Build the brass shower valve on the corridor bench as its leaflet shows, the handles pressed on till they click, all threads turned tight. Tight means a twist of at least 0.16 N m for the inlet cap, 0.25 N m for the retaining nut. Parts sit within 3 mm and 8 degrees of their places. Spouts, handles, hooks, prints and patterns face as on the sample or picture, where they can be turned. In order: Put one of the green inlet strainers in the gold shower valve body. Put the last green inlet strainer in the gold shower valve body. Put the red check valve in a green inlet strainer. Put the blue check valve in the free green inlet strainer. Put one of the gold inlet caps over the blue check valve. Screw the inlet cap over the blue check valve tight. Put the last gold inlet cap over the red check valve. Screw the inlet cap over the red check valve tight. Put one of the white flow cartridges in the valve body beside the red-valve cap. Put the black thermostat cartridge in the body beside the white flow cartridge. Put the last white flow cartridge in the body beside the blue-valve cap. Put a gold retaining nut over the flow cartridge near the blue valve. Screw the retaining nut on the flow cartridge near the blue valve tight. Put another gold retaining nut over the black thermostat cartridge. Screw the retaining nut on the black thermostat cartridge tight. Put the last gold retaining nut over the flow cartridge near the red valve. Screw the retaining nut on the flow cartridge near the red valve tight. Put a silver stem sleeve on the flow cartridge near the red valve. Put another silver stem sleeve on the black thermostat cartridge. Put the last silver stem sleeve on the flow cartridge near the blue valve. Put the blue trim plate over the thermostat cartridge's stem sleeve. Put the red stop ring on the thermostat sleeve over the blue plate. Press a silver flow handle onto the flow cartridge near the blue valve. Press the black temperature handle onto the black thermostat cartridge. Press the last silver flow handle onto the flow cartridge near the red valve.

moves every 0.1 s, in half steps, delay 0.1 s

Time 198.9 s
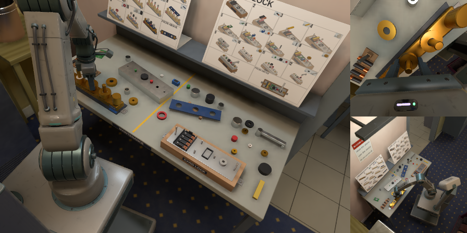C548 R431676441500600500518500402049e440557377

R498500501500624500500
R498500501500624500500
R498500501500624500500
R498500501500624500500e464506497
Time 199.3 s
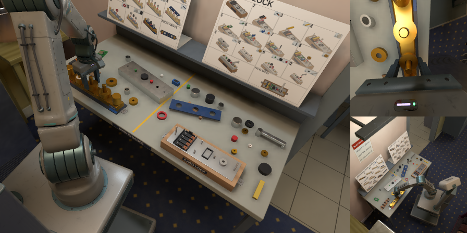C548 R431676441500600500435500424049e435557377

R499500503500622500500
R501500502500622500500
R501500502500624500500
R501500502500624500500
